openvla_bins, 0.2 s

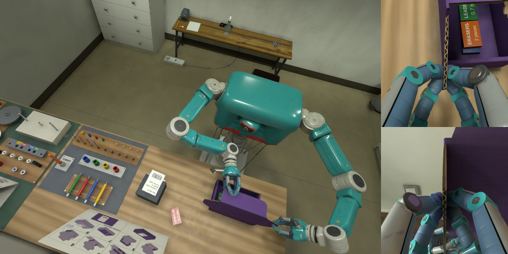R 187 299 847, -5 83 -56, 64 45 62, 1, tips 0 -6 122, 8 0 122, 0 8 122, -7 0 122. L 367 426 832, -71 12 70, -16 -99 2, 1, tips 0 7 122, 7 0 123, 0 -8 122, -7 0 122. Base. Camera 1077, 8 -52 -85

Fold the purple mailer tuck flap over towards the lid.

127 132 133 93 116 131 0 128 128 128 128 128 128 128 128 128 128 129 128 128 128 128 128 128 128 0 128 128 128 128 128 129 128 128 127 128 129 128 128 128 128
